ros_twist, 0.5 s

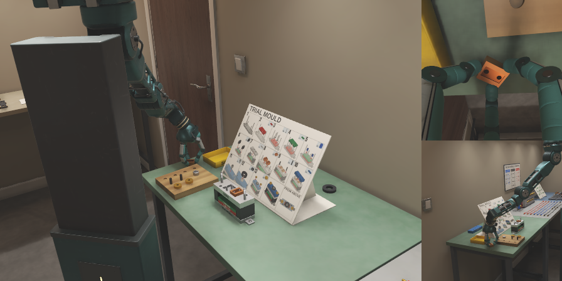R 581 7 23, 0 0 -100, -22 98 0, 33, tips 0 -24 153, 23 13 153, -22 13 153. Base. Camera -829 -498 746, 88 26 -39, 25 -97 -7

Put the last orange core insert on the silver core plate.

twist: {linear: {x: 0.001, y: 0.000, z: 0.015}, angular: {x: 0.00, y: 0.00, z: 0.00}}
gripper: {position: 0.015}
thumb: {thumb_x: 0.000, thumb_y: 0.021, thumb_z: -0.011}
index: {index_x: -0.027, index_y: -0.016, index_z: -0.015}
middle: {middle_x: 0.027, middle_y: -0.015, middle_z: -0.014}
cmd_vel: {linear: {x: 0.000, y: 0.000}, angular: {z: 0.000}}
